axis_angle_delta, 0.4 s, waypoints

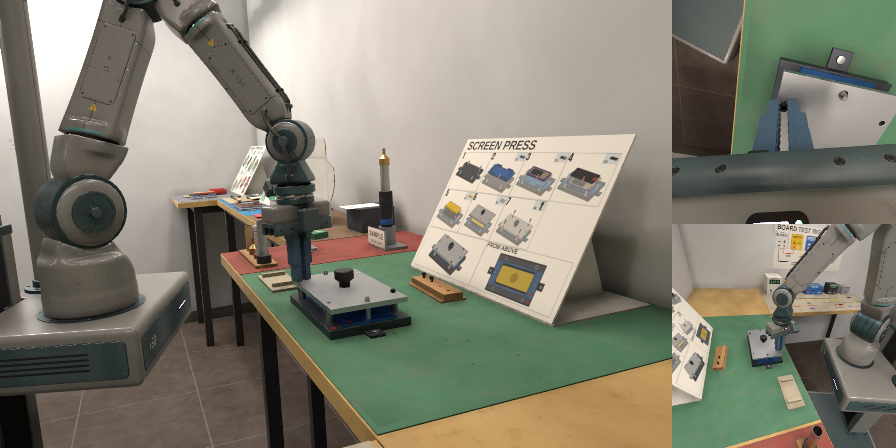R 405 20 59, 1 -1 -100, 82 58 0, 7. Base. Camera 431 -881 283, 4 99 -16, 100 -5 -6

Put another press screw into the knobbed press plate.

position: -0.3 0.4 -0.2; rotation: 0.01 0.00 -1.00 54.5; gripper: 0.0
